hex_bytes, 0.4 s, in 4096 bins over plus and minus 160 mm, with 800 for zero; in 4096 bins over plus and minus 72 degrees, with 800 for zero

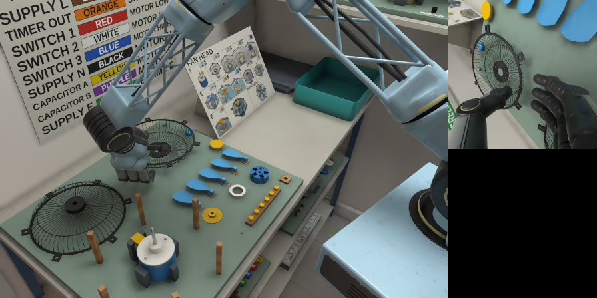R -225 671 774, 6 83 56, -9 56 -82, 38, tips 0 -32 176, 30 30 178, 0 30 178, -30 30 178. Base. Camera 763, 1 63 78, 100 -2 0

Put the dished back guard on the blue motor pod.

8067E791D800800800C02800800800800800800800800800800800800800800800
